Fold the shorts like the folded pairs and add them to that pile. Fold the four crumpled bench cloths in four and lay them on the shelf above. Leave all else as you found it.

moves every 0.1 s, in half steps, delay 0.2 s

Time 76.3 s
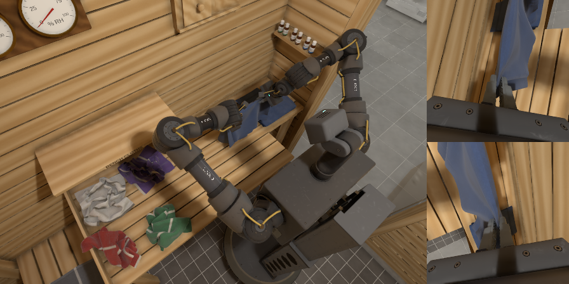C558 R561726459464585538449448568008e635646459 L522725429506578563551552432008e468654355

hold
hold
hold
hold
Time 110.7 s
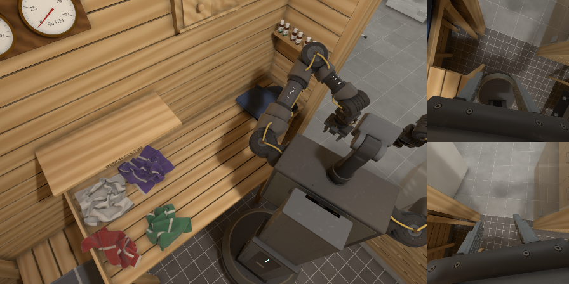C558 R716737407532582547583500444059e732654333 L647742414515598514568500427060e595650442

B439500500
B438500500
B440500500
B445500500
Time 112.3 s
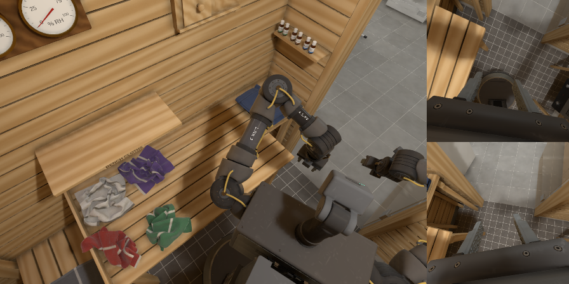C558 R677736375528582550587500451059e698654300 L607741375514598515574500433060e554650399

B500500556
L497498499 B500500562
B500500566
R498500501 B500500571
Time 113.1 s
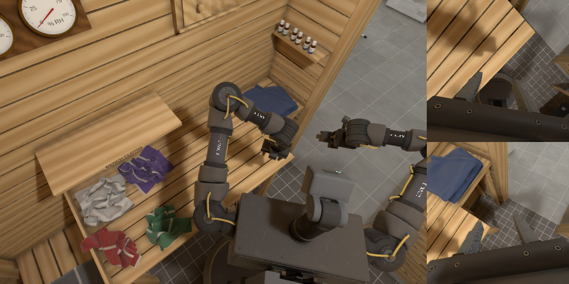C558 R632736411508582557599500486059e680654348 L567741386507598519594500465060e511650390

B500500583
R500498500 B500500584
B500500584
B500500585
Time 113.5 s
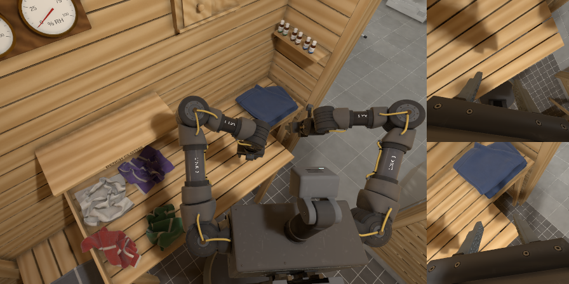C558 R596736425493582557599500512059e659655375 L539741385502598521599500489060e484650374

B500500583
B500500581
B500500579
B500500576
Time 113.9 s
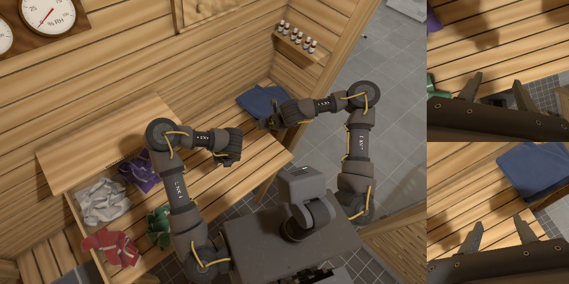C558 R557736429479582553593500537059e631655397 L512741376497598520599500514060e462650352

B500500573
R502500499 B500500569
B500500564
B500500558
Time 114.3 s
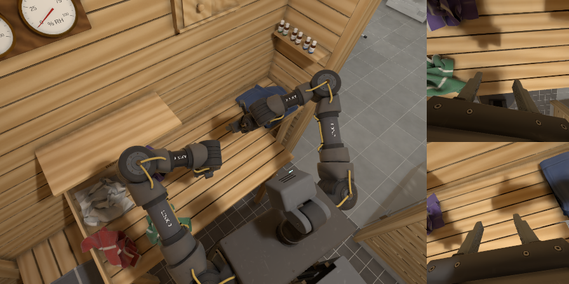C558 R523736425467582547582500557059e601655410 L491741363493598519593500536060e447650327

B500500553
B500500546
B500500540
R503500501 B500500534
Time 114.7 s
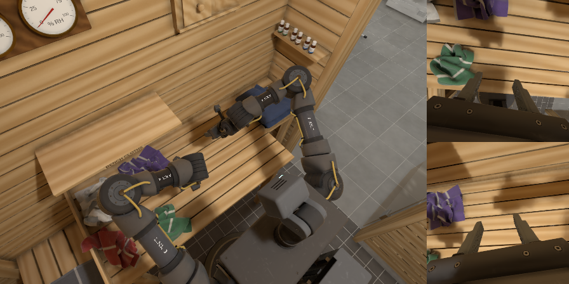C558 R498736416460582541571500570059e576655416 L477741349489598518586500552060e440650306

L501500502 B500500528
B500500521
B500500513
R503498501500502500500 L503500501 B500500506
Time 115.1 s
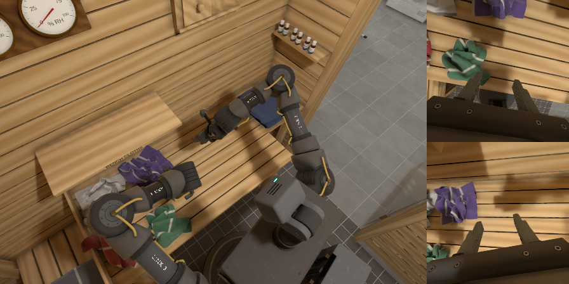C558 R485736410456582537564500577059e562655417 L470741341488598517580500560060e437650293

hold
R503500501
hold
hold
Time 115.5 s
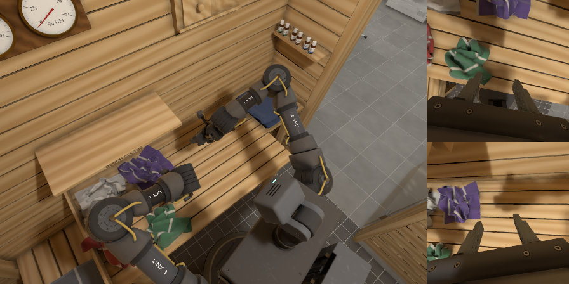C558 R483736408456582536563500577059e558654416 L469741340487598516579500561060e437650290

hold
R497524495500492500497 L469514500505508502497
R492548488500486500495 L438530502510516506494
R486564485500480500500 L419542503513520507500
R480564483501480502497 L417544504514522506497
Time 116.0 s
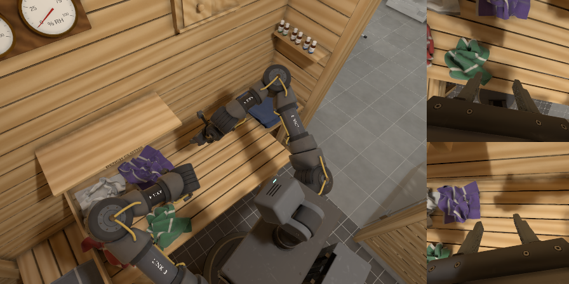C558 R483737408455582536562500578059e558656417 L468742340487598518580500560060e436651289

R479564481501480502500 L421544508514522506500
R480564479501480502497 L426544513515522508496
R478562478501480502500e487552509 L430546517515522508500
R475562477500478500497e486554507 L432550521515522508497
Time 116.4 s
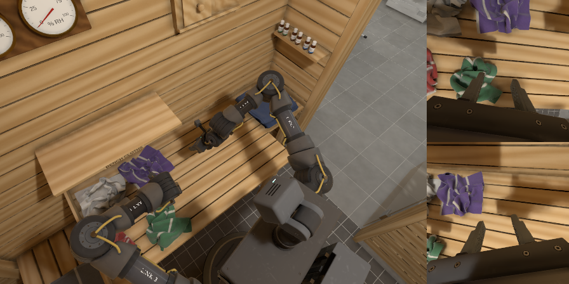C558 R479750405450582530551500586051e556666420 L452750341487595528588498547052e424661280

R470562475500478500500e485554505 L435554526515524508500
R470562475501478502500e487556504 L440554532515524508500
R469556478501480502500e485550501 L450550534514520506500
R470548481499484503495e487546500 L461544533513516503495
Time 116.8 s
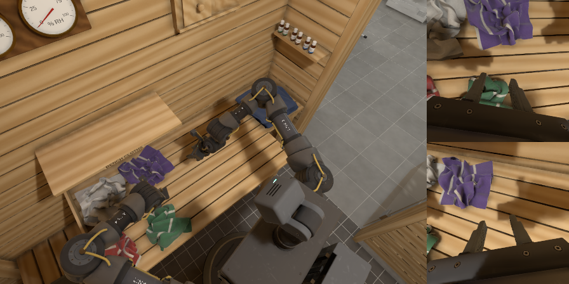C558 R474762400446581522538500592045e553677422 L439760345487591540594499533045e417673271

R467540488499488503500e487540497 L469540531513514503500
R464538491499488503500e485538496 L471538530512512501500
R457536495501488502500e480536492 L471538530510512502500
R454534498501488502496e476532492 L471538530510512502496
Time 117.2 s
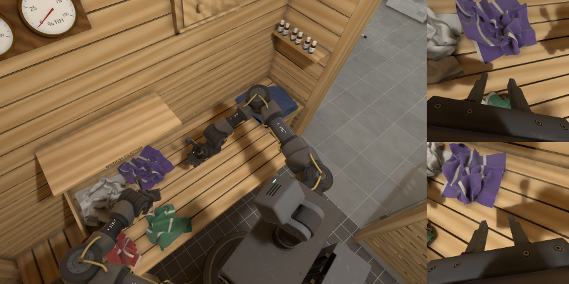C558 R468773397443581516528500596040e550686422 L430770352490587548598500521040e413685267

R453534499501490502500e474532488 L475540530510512502500
R452532502499490503500e476528488 L477538530510512502500
R452530502499490503500 L479536529510510502500
R451528505501490502496 L478538527509510500496
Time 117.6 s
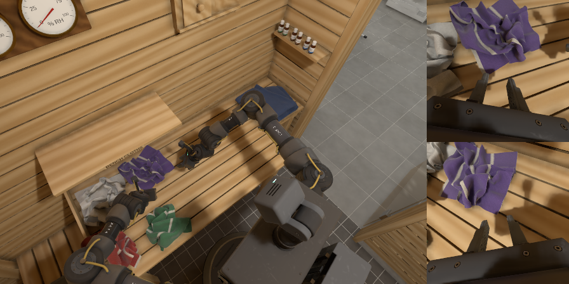C558 R459780396441580512520500598036e545693420 L424777358493584555599500513036e413693266

R450528503501490502500 L479538529507510501500
R452526502501492502500 L479534529507510501500
R469516500 L487522518505506502500
R488506499
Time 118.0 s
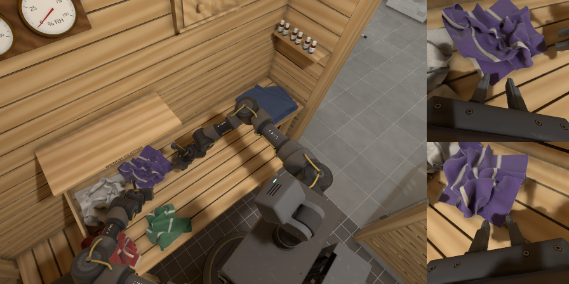C558 R449786397440579508513500599032e539698416 L420785364497580559600500506032e413700267

R500498500 L501498502
hold
hold
R500508500 L499508498
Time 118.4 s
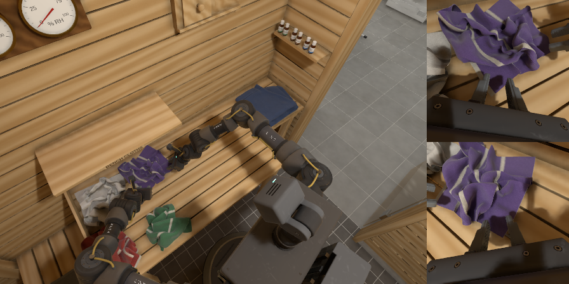C558 R445788397439579507511500599032e537700415 L418788366498579561600500503032e414703269

R500516500 L497516499
R500520500 L497520499
R501518502 L498520501
R501520502 L499520498
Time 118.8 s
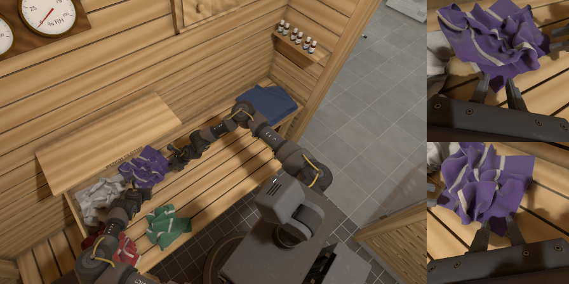C558 R445789397439579507511500599032e537701414 L418789366498579561600500503032e414704269

R502520499 L497518499
hold
R502504499 L499506498
hold
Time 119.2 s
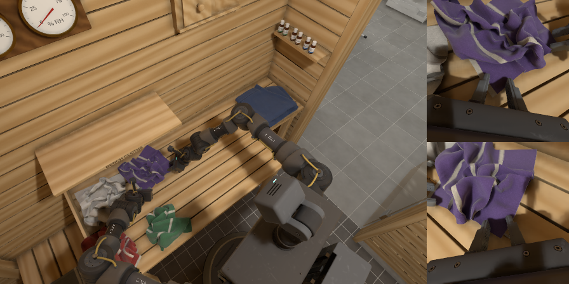C558 R445793397439579507511500599032e537704414 L417793366498579562600500503032e415707269

hold
R500504500500500500493 L499506498499500498493
hold
hold
R499504503 L500506500498500501500
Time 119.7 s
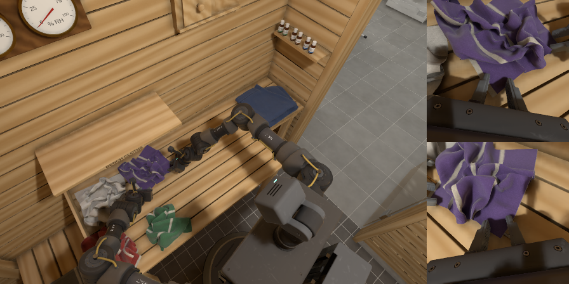C558 R445793397439579507511500599032e537705414 L417793366498578562600500503032e415707269

R499504503499500498495 L500506500498500501495
hold
hold
hold
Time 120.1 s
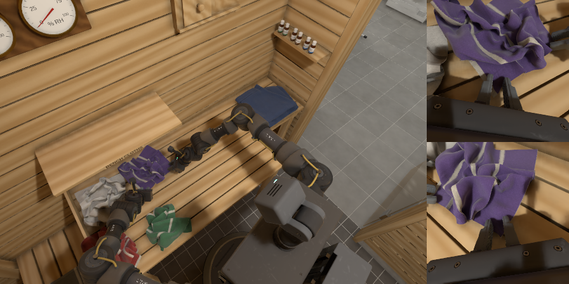C558 R445793397438579507511500599021e537705414 L417793366498579562600500503020e415707269

R498504501500500500494 L500506500500500500494
hold
hold
hold
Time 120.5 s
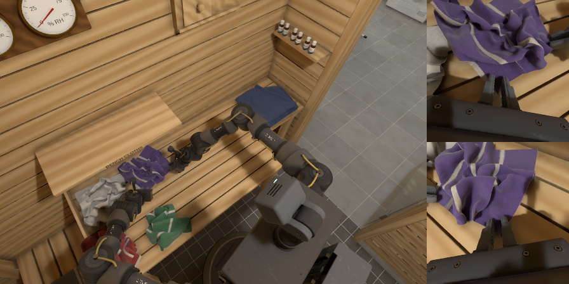C558 R445793397438579507511500599015e537705414 L417793366498578562600500503015e415707269

R500504500499500498495 L500506500497500499495
hold
hold
hold
R498504501502500499497 L498506501500500500497
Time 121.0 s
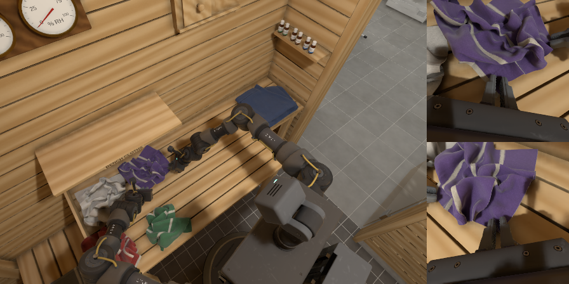C558 R445793397439579507511500599010e537705414 L417793366498579562600500503010e415707269

hold
R498504501500500500504 L500506500500500500504
hold
R501504502500500500495 L500506500497500499495
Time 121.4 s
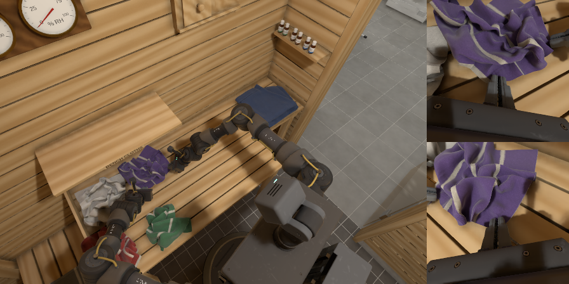C558 R445793397439579507511500599004e536705414 L417793367498578562600500503004e415707269

hold
R500504500
R498504501499500498500 L498504501500500500500
hold
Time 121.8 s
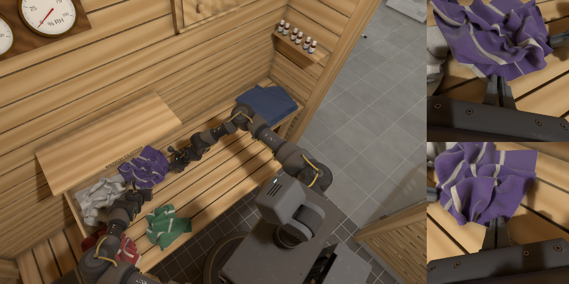C558 R445793397438578507511500599002e537705414 L417793367498579562600500503006e415707270

hold
hold
hold
hold
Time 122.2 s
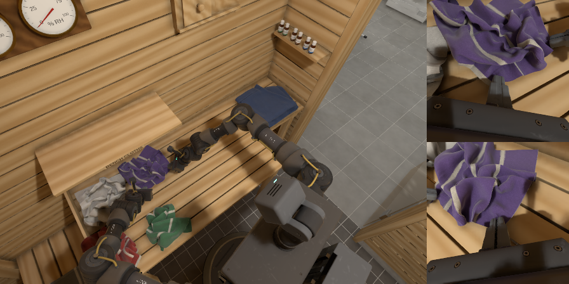C558 R444793397439579507511500599002e536705414 L417793367498579562600500503000e415707270

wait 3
L499500498
L499494498500500500512
L500490500
L498488501500500500529
L500490500
L500492500500500500524
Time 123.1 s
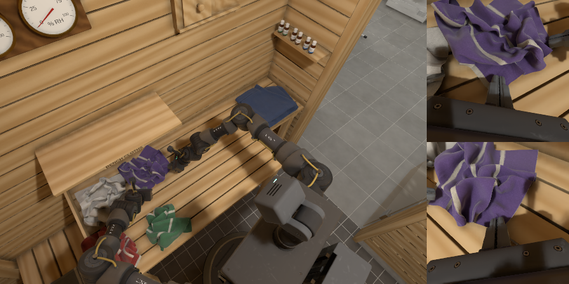C558 R444793397439579507511500599002e536705414 L417792367498578562600500503007e415706269

L501492502
L498492501
hold
hold
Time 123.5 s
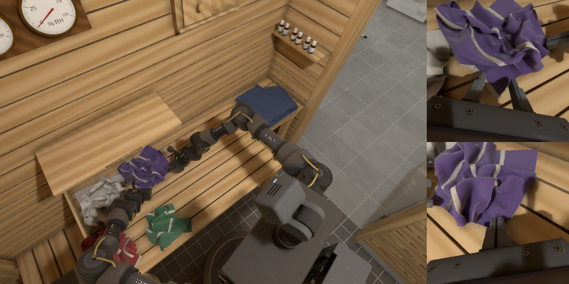C558 R444793397439579507511500599002e536705414 L417790367498579562600500503046e414705269

hold
L502506504
L503512505
L504514507
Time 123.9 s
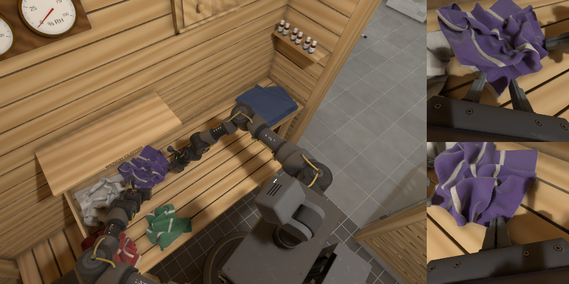C558 R444793397439579507511500599002e536705414 L417789367498579562600500503046e414705269

L501514506
L501514506
L501514506
hold
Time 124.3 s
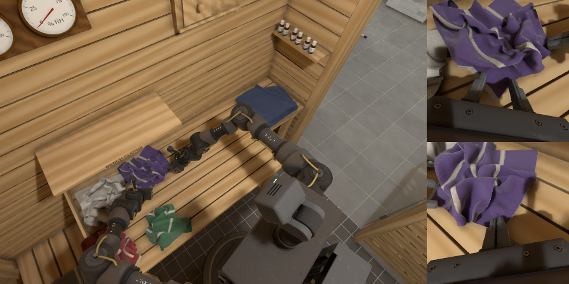C558 R444793397439579507511500599002e536705414 L418792368498579562600500503046e415706270

hold
L502506499498500501493
hold
hold
L500506500
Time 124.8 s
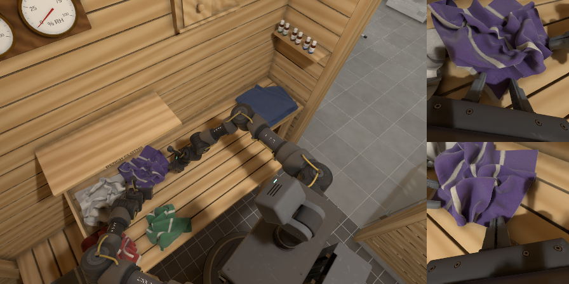C558 R444793397439579507511500599002e536705414 L418793368498578562600500503046e415707271

L500506500499500498495
hold
L498504501
hold
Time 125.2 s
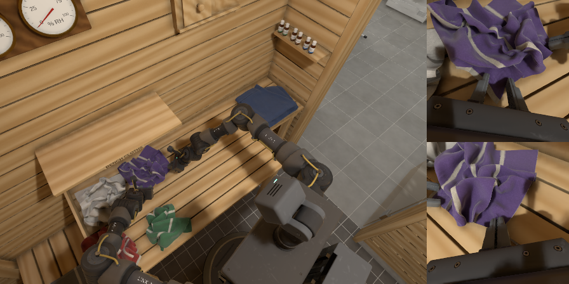C558 R444793397439579507511500599002e536705414 L418793369498579562600500503034e415707271

L500504500498500501493
L500504500
hold
hold
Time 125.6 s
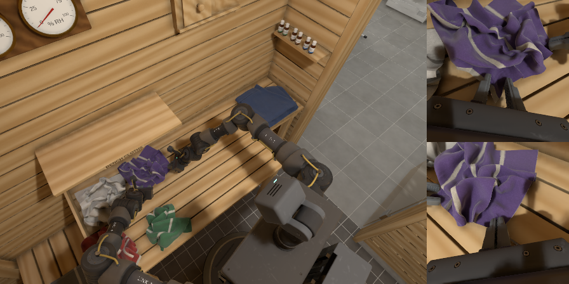C558 R444793397439579507511500599002e536705414 L418793369498579562600500503027e415707271

L501504502500500500495
Le501496506
hold
hold
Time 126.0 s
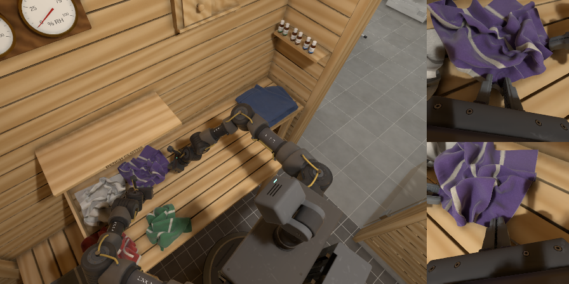C558 R444793397439579507511500599002e536705414 L418793369498579562600500503022e416707271

hold
L500504500500500500494
hold
hold
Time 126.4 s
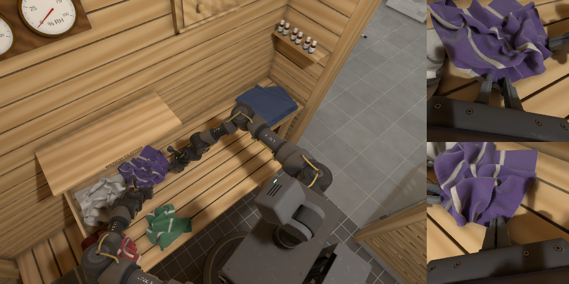C558 R444793397439579507511500599002e536705414 L418793369498579562600500503017e416706272

hold
L500504500497500499494
hold
hold
L500504500500500500500
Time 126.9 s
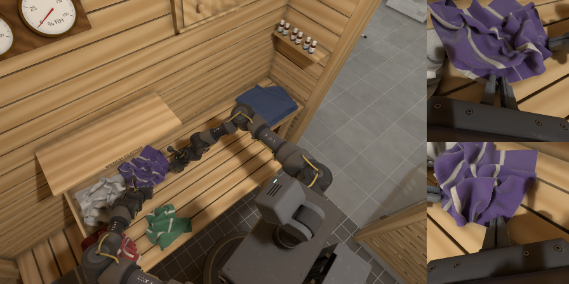C558 R444793397439579507511500599002e536705414 L418793369498579562600500503011e416706272

L500504500500500500497
L500504500500500500497
L498504501
hold
